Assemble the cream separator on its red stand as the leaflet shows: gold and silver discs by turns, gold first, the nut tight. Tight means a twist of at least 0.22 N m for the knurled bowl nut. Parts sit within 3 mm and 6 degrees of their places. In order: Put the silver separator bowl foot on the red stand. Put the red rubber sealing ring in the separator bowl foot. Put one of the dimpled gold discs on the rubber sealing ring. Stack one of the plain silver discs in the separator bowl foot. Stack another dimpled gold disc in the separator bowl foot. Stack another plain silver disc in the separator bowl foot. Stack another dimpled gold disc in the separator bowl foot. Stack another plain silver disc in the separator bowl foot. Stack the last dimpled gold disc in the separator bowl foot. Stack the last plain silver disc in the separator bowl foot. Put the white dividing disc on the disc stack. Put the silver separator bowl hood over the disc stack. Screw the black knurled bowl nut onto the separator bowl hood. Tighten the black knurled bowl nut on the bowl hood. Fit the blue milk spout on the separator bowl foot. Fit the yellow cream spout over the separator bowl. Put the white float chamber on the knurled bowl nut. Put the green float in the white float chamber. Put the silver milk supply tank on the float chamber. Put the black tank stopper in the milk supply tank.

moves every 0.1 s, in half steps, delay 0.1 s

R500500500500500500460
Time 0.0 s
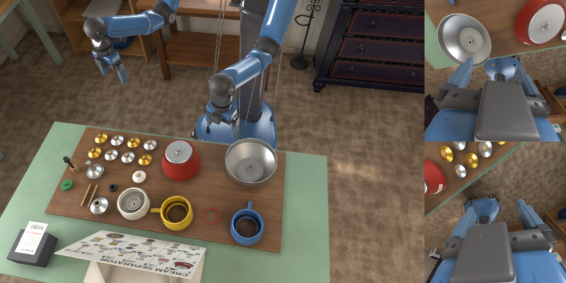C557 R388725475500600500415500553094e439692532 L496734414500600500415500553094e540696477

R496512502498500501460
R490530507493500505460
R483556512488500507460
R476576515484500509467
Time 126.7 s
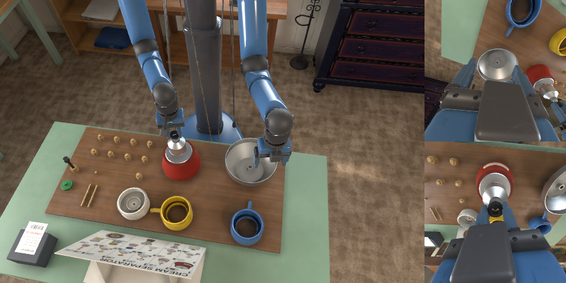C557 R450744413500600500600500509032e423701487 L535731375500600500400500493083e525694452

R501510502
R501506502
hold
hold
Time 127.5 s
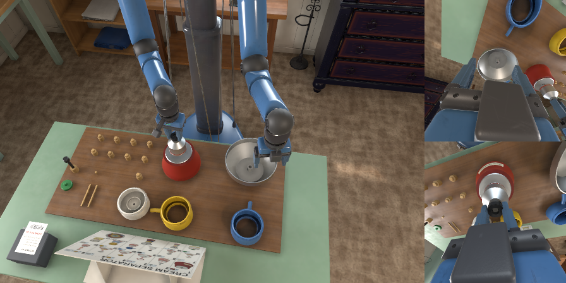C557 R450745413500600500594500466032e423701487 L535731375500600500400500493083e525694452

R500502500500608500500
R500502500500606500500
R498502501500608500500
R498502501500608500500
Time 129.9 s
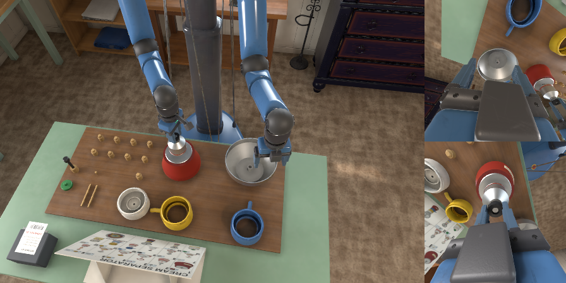C557 R450746413500600500553500585032e423701488 L535731375500600500400500493083e525694452

R500502500500562500500
hold
hold
hold
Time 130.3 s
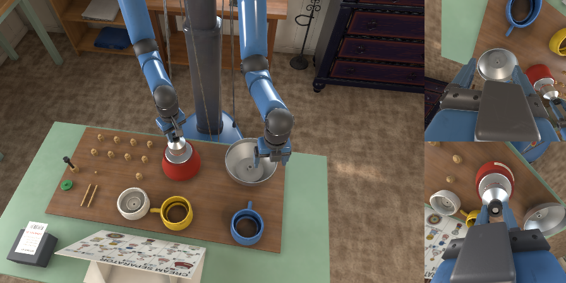C557 R450746413500600500580500560032e423701488 L535731375500600500400500493083e525694452

R500502500500500500514
R500502500500500500512
hold
hold
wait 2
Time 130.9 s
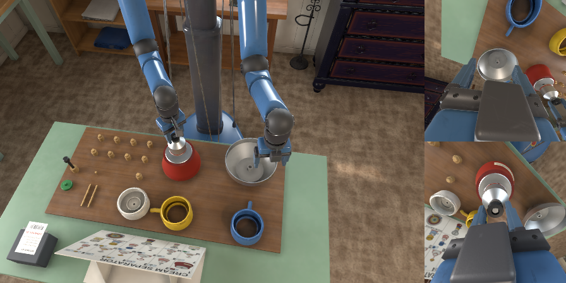C557 R450746413500600500580500560044e423701488 L535731375500600500400500493083e525694452

R499498503500476500500
R499498503500432500500
R500500500500404500500
R500500500500396500500
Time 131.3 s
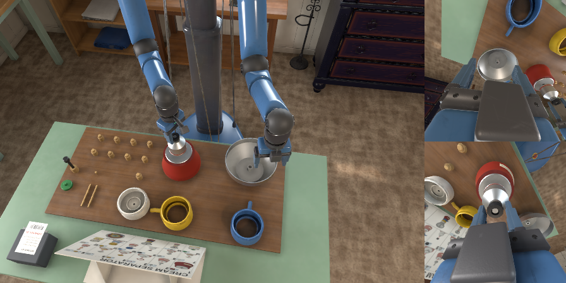C557 R450746414500600500555500583044e423701488 L535731375500600500400500493083e525694452

R500498500500394500500
R500498500500394500500
R500500500500394500500
R500500500500396500500
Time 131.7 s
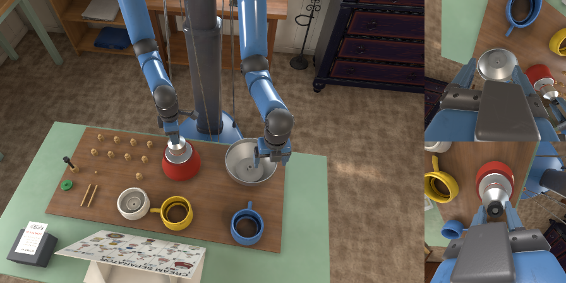C557 R450746414500600500477500597044e423701488 L535731375500600500400500493083e525694452

R499500503500396500500
R499498503500394500500
R500498500500394500500
R500500500500394500500
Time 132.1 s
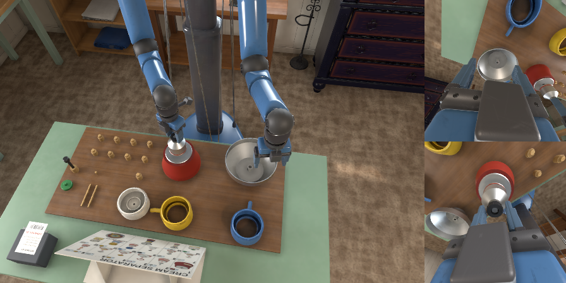C557 R450746414500600500414500550044e423701488 L535731375500600500400500493083e525694452

R500500500500396500500
R500500500501396502500
R500498500501394502500
R500498500500394500500
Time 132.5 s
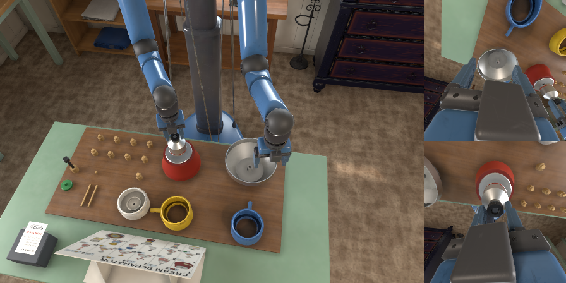C557 R450746414500600500404500472044e423701488 L535731375500600500400500493083e525694452

R500500500500394500500
R500500500500394500500
R500498500500394500500
R500498500500396500500
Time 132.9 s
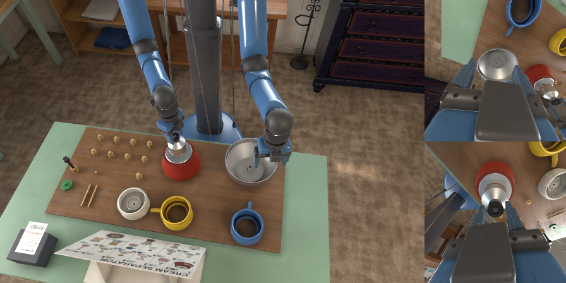C557 R450746414500600500455500411044e423701488 L535731375500600500400500493083e525694452

R500500500500396500500
R500500500500394500500
R500500500500394500500
R501498502500394500500
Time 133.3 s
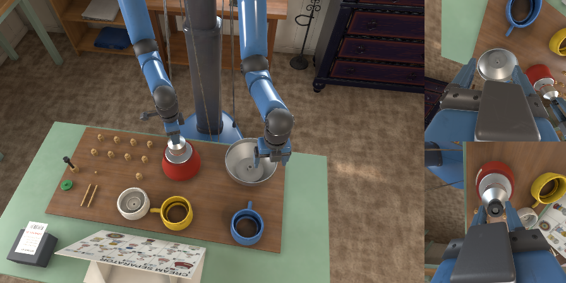C557 R450746413500600500534500406044e423701487 L535731375500600500400500493083e525694452

R501498502500394500500
R500500500500396500500
R500500500500396500500
R500500500500394500500
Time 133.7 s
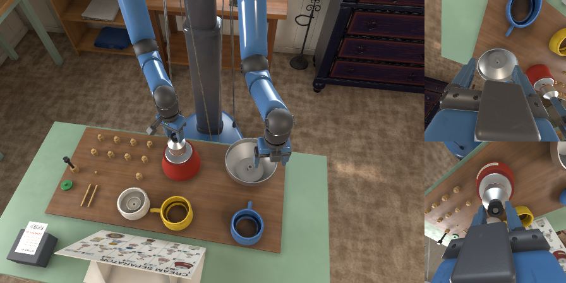C557 R450746414500600501591501460044e423701487 L535731375500600500400500493083e525694452

R498500501499418498500
R498500501499462498500
hold
hold
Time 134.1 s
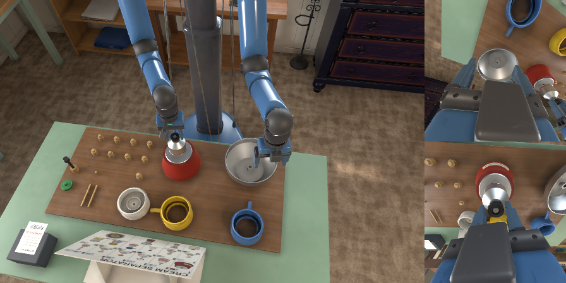C557 R450746414500600500600500506044e423701488 L535731375500600500400500493083e525694452

R501498502500500500460
R500498500500500500460
R500500500500500500460
hold
R500500500500500500460
R500500500500500500490
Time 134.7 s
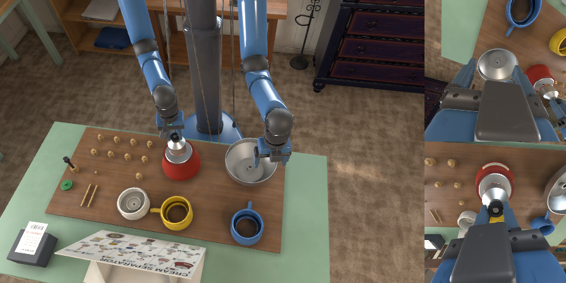C557 R450746414500600500600500506031e423701488 L535731375500600500400500493083e525694452

R500500500500508500490
R500500500500546500490
R500500500500586500500
R500500500500602500500
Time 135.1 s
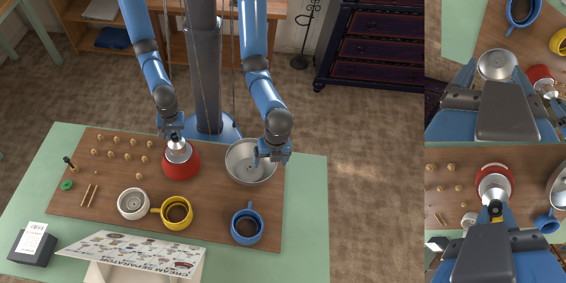C557 R450746414500600500598500481031e423701488 L535731375500600500400500493083e525694452

R500500500500604500500
R500500500500606500500
R500500500500606500500
R498500501500606500500
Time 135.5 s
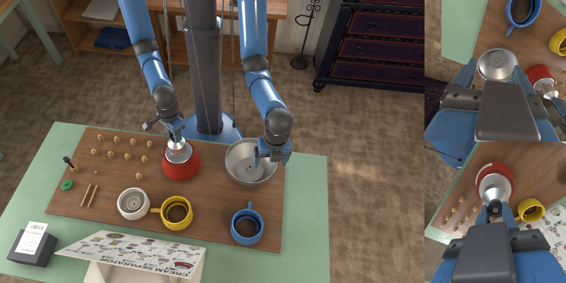C557 R450746414500600500563500422031e423701488 L535731375500600500400500493083e525694452

R498500501500606500500
R500500500500604500500
R500500500501606502500
R498500501500606500500
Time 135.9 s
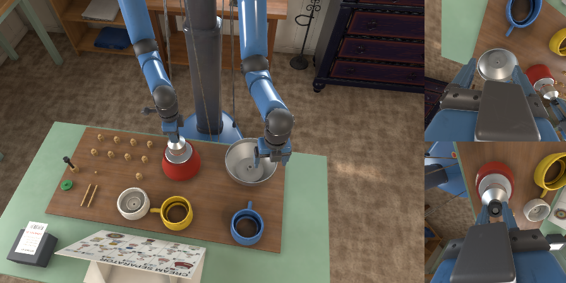C557 R450746414500600500487500401031e423701488 L535731375500600500400500493083e525694452

R498500501500606500500
R498500501500606500500
R501500502500604500500
R501500502500604500500
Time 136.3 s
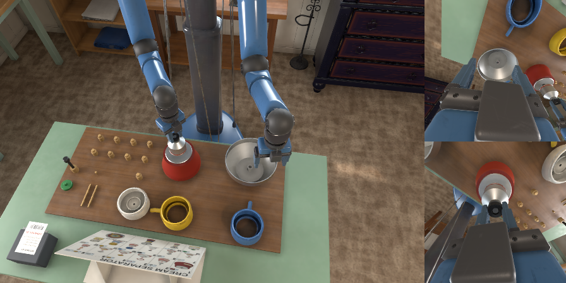C557 R450746413500600500418500442031e423701488 L535731375500600500400500493083e525694452

R498500501500606500500
R498500501502606499500
R501500502500606500500
R501500502500604500500
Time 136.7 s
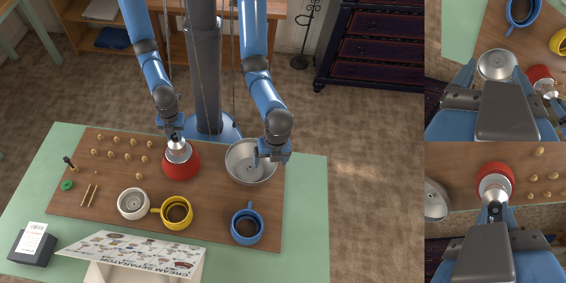C557 R450746413500600500404500529031e423701488 L535731375500600500400500493083e525694452

R500500500500604500500
R500500500500606500500
R501500502500606500500
R501500502500606500500
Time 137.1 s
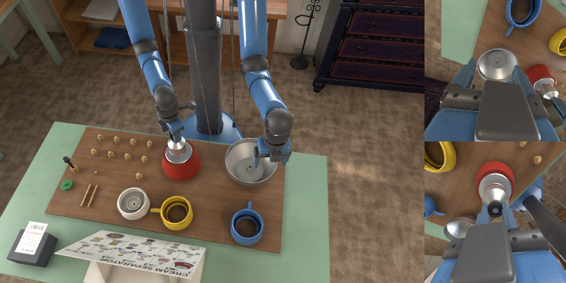C557 R450746413500600500447500585031e423701488 L535731375500600500400500493083e525694452

R500500500500606500500
R500500500500606500500
R500500500500606500500
R500500500500604500500
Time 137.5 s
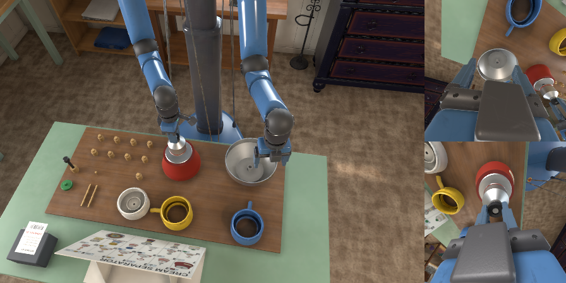C557 R450746414500600500525500597031e423701488 L535731375500600500400500493083e525694452

R500500500500598500500
R500500500500562500500
hold
hold
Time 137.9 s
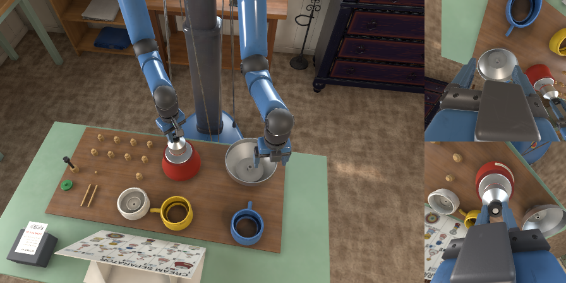C557 R450746414500600500580500561031e423701488 L535731375500600500400500493083e525694452

hold
R500500500500500500515
R500500500500500500513
hold
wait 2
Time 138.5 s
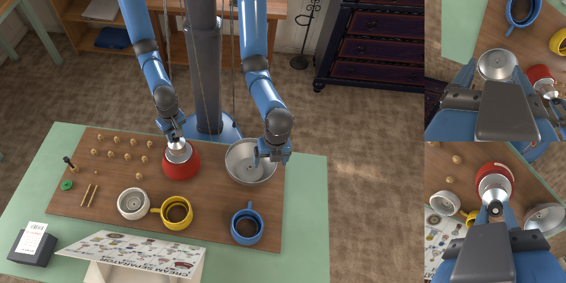C557 R450746414500600500580500560042e423701488 L535731375500600500400500493083e525694452

hold
R501498502500476500500
R501498502500432500500
R498500501500404500500
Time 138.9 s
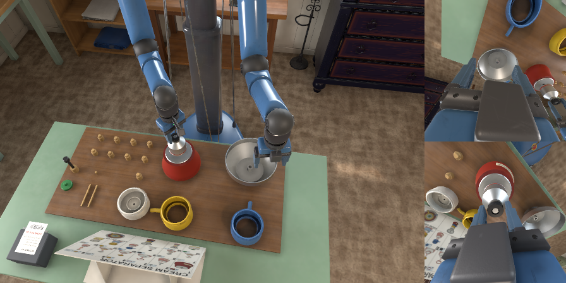C557 R450746414500600500570500571044e423701488 L535731375500600500400500493083e525694452

R498500501500396500500
R500500500500394500500
R500500500500394500500
R500498500500396500500
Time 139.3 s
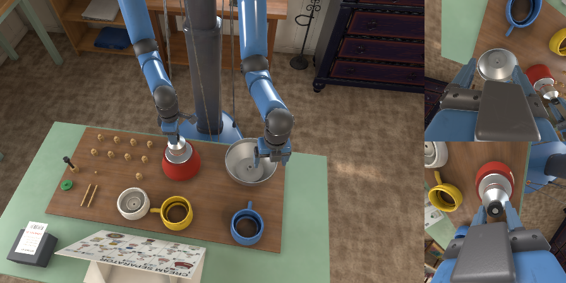C557 R450746414500600500498500600044e423701488 L535731375500600500400500493083e525694452

R500498500500396500500
R500500500500394500500
R500500500500394500500
R501500502500394500500
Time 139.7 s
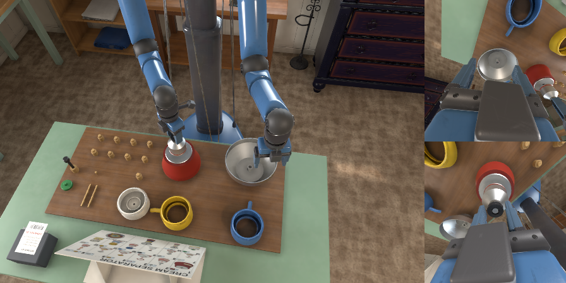C557 R450746413500600500426500567044e423701488 L535731375500600500400500493083e525694452

R501500502500394500500
R500500500500396500500
R500498500500396500500
R500498500500394500500
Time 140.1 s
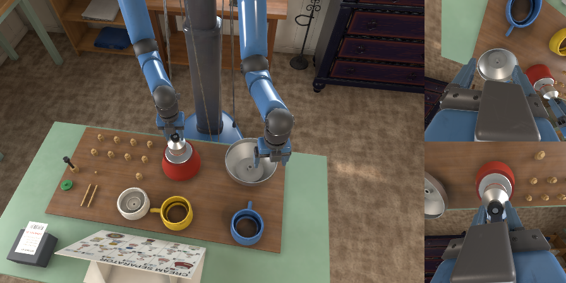C557 R450746414500600500400500492044e423701488 L535731375500600500400500493083e525694452

R500500500500394500500
R500500500500394500500
R500498500500394500500
R498498501500394500500
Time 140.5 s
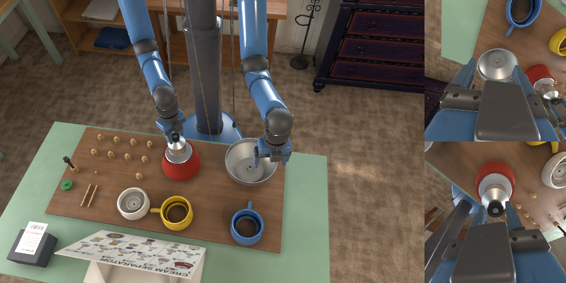C557 R450746414501600500437501422044e423701488 L535731375500600500400500493083e525694452

R498500501498396501500
R500500500498396501500
R501500502500394500500
R501500502500394500500
